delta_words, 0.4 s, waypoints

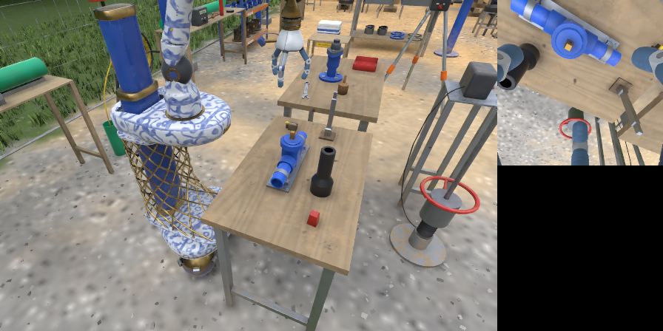R 123 356 906, -1 100 0, 41 0 91, 105, tips 0 -63 147, 51 29 147, -51 29 147. Base. Camera 1433, -1 64 77, 100 2 0

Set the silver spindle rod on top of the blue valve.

R right 74 down 37 away 60 tipright 1 close 30t500513500i485491500m515491500 B500500500
